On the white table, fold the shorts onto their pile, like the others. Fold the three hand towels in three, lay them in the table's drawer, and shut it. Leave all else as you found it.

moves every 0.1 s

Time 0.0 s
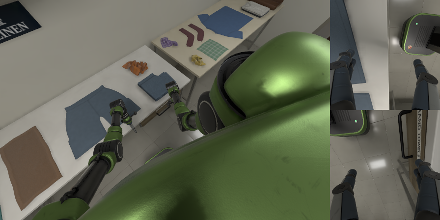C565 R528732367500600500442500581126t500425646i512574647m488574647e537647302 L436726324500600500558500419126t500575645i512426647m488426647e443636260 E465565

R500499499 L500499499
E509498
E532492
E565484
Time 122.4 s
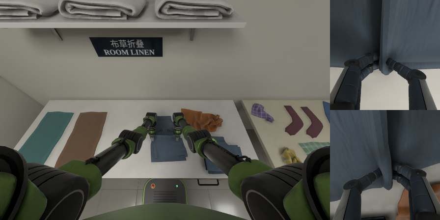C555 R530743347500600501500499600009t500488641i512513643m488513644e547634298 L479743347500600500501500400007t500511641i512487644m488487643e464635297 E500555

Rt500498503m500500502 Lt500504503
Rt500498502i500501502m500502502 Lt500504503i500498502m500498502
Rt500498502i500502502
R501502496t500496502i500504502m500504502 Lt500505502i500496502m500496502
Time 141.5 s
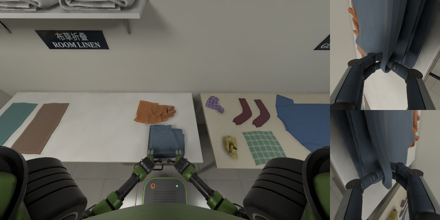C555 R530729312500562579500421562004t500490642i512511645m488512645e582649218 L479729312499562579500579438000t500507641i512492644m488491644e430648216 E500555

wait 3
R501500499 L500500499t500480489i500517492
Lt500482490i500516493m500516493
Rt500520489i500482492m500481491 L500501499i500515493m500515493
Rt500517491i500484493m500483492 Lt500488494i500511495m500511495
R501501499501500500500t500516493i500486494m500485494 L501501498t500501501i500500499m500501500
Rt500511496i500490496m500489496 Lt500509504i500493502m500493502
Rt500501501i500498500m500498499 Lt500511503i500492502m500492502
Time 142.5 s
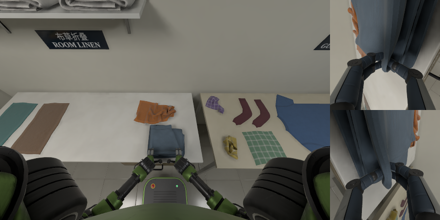C555 R530730312500562579500421562005t500490642i512511645m488512646e582649218 L479730311499562579500579438003t500510643i512490645m488489645e430648216 E500555

R500500499t500494503i500504501m500503501 Lt500510503i500492502m500493502
R500499499t500490503i500508501m500507501 Lt500509501i500494501m500493501
Rt500490502i500508501m500507501 Lt500507501m500496500
Ri500505501 Lt500507501m500499500
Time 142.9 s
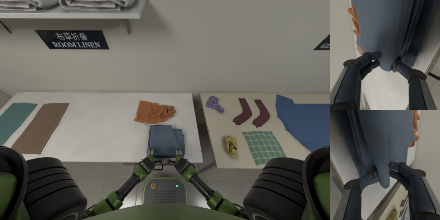C555 R530730312500561579500421561020t500481646i512518646m488518647e582649218 L480729311500562579500579438020t500518645i512482647m488481647e429648216 E500555

Rt500498500i500501500m500501500
Rt500496500i500502500m500502500 Lt500508501i500497500m500498500
Rm500502500 L499500499t500508501
R500500499 Lt500509501i500498500
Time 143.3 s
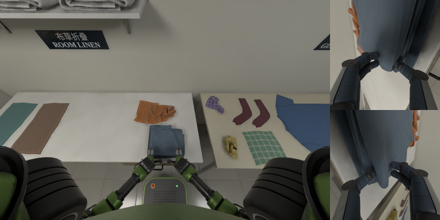C555 R530729312500561579500421561026t500478645i512521647m488521647e582649218 L480729311500562579500579438025t500521645i512479647m488479647e430648216 E500555

Rt500497500
Rt500494500i500503500m500503500 Lt500510501i500497500m500497500
Lt500510502
Lt500510502
R500500499t500495501
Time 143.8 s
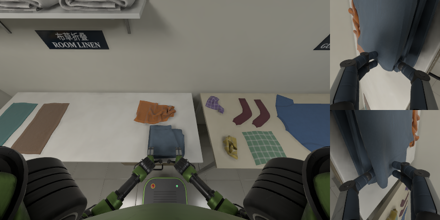C555 R530729311500561579500421561032t500475645i512524647m488524647e582648218 L480729311500561579500579439031t500524645i512476647m488476647e429648216 E500555

Rt500493501i500503500m500503500 L500501499500501500500t500512501i500497500m500497500
Rt500492501 Lt500513501
R500500499 L499501498t500513501
R500500499t500493501 L499502498500500500500t500512501
R500500499t500491501i500503500m500503500 L499502498t500514501i500497500m500497500
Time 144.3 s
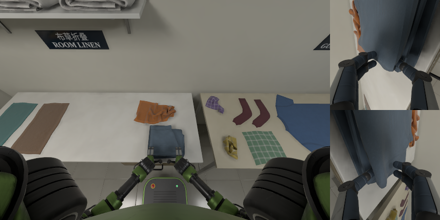C555 R530729311500561579500421561037t500472645i512526647m488526647e583648218 L480729311500561579500579439037t500528645i512473647m488474647e429648216 E500555

R500499498t500491501 L499501496t500514501
R500496494t500491501 L499498493i500498500
R500489486 L499491485t500514502
R500482477 L499483477
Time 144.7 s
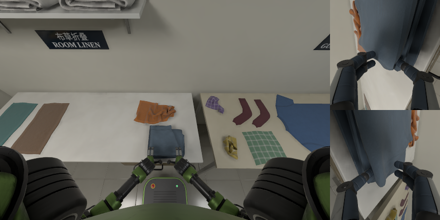C555 R530728310500561579500421561045t500467645i512529647m488529647e584648217 L480728310500561579500579439044t500532645i512471647m488471647e428648215 E500555

R500475472501500500500 L499476472t500510501
R500470472502500500500t500504500 L500470472502500500500t500495500
R500470475503500500500t500506500 L500469475503500500500t500490499
R500471480504500500500 L500471479504500500500t500490499
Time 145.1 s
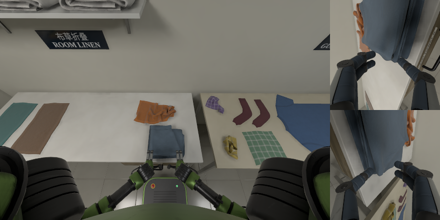C555 R530720302500560580500420560045t500467646i512529647m488529647e594644216 L480720301500560580500580440048t500536646i512471647m488471647e418644214 E500555

R500476485504500500500 L499476485504500500500
R500481490 L499481490
R501488494 L500488495
L500494497501500500500
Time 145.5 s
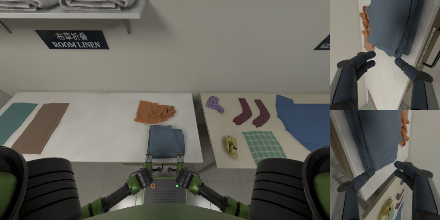C555 R530713297500558582500418558043t500469646i512529647m488529647e600642218 L479713297500558582500582442042t500531646i512471647m488471647e411642215 E500555

hold
hold
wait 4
R499501501 L500501501
hold
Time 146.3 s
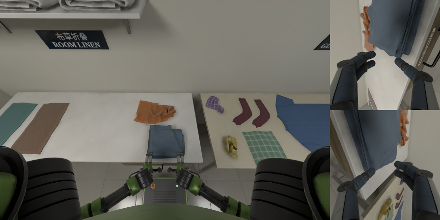C555 R530712297500557582500418557043t500469646i512529647m488529647e601642218 L479712297500557582500582443042t500531646i512471647m488471647e411641216 E500555

hold
R500500500
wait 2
B498501500
B494504500
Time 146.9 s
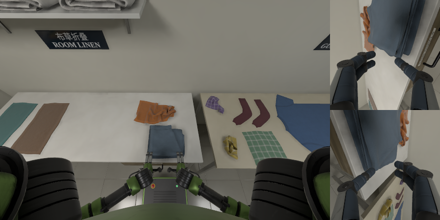C555 R530713297500557582500418557043t500469646i512529647m488529647e600642218 L479713297500557582500582443042t500531646i512471647m488471647e411641215 E500555

B486508500
B478512500
B471517499
B465521499
